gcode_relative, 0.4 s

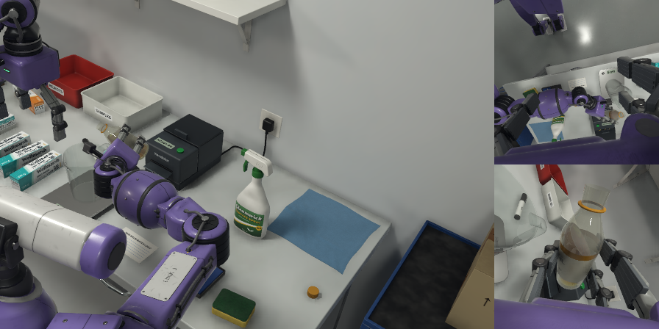R 694 353 202, 79 58 -20, 50 -42 76, 53. L 344 229 476, 0 0 -100, 0 100 0, 128. Camera -159 -561 1071, 69 41 -60, 57 -81 11

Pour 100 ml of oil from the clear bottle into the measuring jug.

T1 G91 G1 X-0.3 Y1.9 Z-0.7 A-0.1 B-0.1 C0.0 S43.2
